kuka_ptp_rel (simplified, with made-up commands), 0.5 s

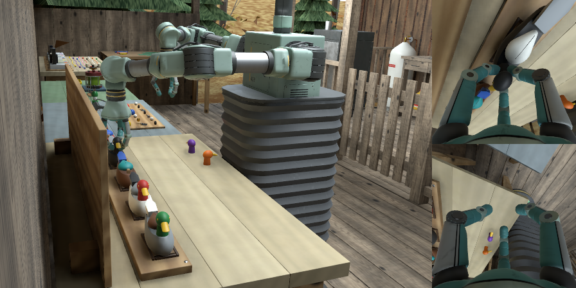R joints 111 77 -102 131 -119 114 23, 340 -362 183, 0 0 -100, -99 13 0, 47, tips 0 -31 147, 27 16 147, -27 16 147. L joints 92 6 -104 56 -109 95 -94, 613 33 89, 0 -1 -100, -41 -91 1, 15, tips 0 15 144, 13 -9 145, -13 -8 145. Torso joints 403. Base. Camera 830 1421 507, -36 -89 -28, -93 36 4

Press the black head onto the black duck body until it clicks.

R: PTP_REL {A1 -0.07, A2 -0.16, A3 -0.04, A4 -0.23, A5 0.02, A6 -0.06, A7 -0.04}
R: GRIP(47.4)
L: PTP_REL {A1 -1.69, A2 -0.47, A3 -0.20, A4 -1.30, A5 -0.29, A6 -1.37, A7 -0.06}
L: GRIP(28.7)
